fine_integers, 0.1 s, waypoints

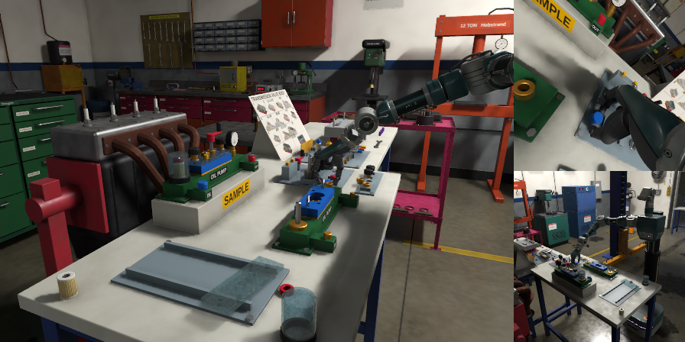R 540 -467 24, -1 0 -100, 100 0 -1, 33, tips 15 23 125, 24 71 126, 6 70 125, -10 40 66, -22 39 60. Base. Camera 268 651 392, 41 -87 -28, -91 -42 -1
53992,-46695,2396,-22133,-22222,49,3284,1511,2267,12462,2395,7053,12575,622,7048,12528,-1004,3978,6595,-2157,3944,5961,0,0,0

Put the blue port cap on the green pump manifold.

53968,-46828,2326,-22160,-22215,55,3215,1508,2291,12478,2394,7046,12577,606,7036,12588,-1009,4005,6553,-2141,3914,5969,-19,7,5
